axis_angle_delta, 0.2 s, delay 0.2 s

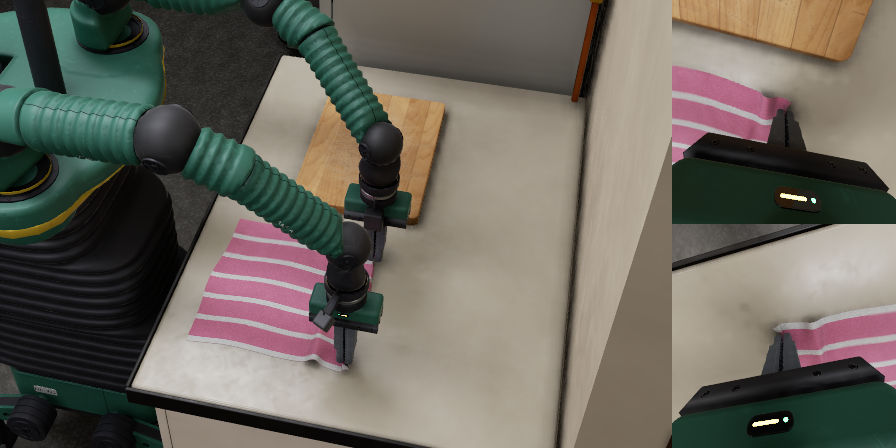R 602 -217 734, 0 0 -100, -100 0 0, 3. L 603 21 734, 0 0 -100, 100 0 0, 2. Base. Camera 819 -1218 2070, -16 69 -71, 97 23 0

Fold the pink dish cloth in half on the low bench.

right position: -3.5 -0.1 5.7; rotation: 0.25 -0.96 -0.08 0.6; gripper: 0.3
left position: -3.5 0.1 5.6; rotation: 0.33 -0.94 0.02 0.7; gripper: 0.2
base: 0.0 0.0 0.0
